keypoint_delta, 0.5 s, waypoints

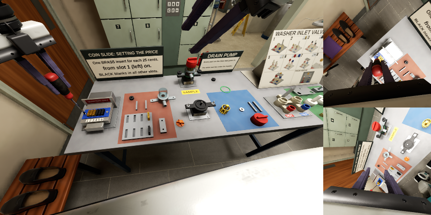R 77 102 309, -42 80 42, 33 57 -75, 54. L -342 241 280, -1 100 0, 45 1 89, 29. Base. Head -13 52. Camera 452, 0 78 62, 100 0 0

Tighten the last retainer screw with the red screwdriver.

R499500501501501500501501500 L499505500500500455504500546 B500500500
